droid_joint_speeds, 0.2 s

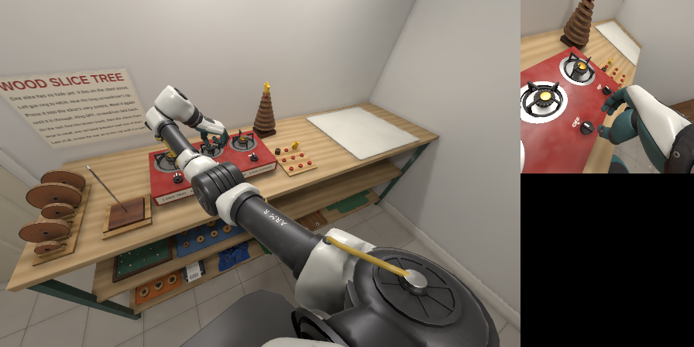R joints 73 -8 34 -41 -108 92, 651 -254 195, 1 0 -100, -9 -100 0, 26, tips 15 26 124, 24 67 125, 6 67 125, -10 40 66, -21 39 60. Torso joints 308. Base. Head -36 41. Camera 93 -51 611, 57 -43 -70, -58 -81 4

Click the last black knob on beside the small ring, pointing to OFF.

done
